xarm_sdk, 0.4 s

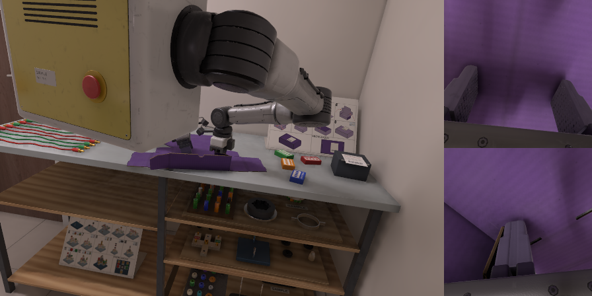R 479 -37 25, 1 0 -100, 100 4 1, 0. L 500 117 20, 17 -29 -94, -86 -51 0, 86. Base. Camera -369 -392 415, 87 36 -34, 41 -90 10
right.set_servo_cartesian([478.9, -37.5, 25.5, 179.6, 0.1, 92.4])
right.set_gripper_position(0)
left.set_servo_cartesian([499.9, 116.7, 20.3, -180.0, -19.5, -59.4])
left.set_gripper_position(777)
base.move(0.0, 0.0, 0.0)

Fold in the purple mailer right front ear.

right.set_servo_cartesian([467.1, -33.8, 24.7, 179.8, 0.0, 80.7])
right.set_gripper_position(3)
left.set_servo_cartesian([497.2, 115.3, 10.5, -180.1, -19.6, -59.7])
left.set_gripper_position(778)
base.move(-0.1, 0.2, 0.0)
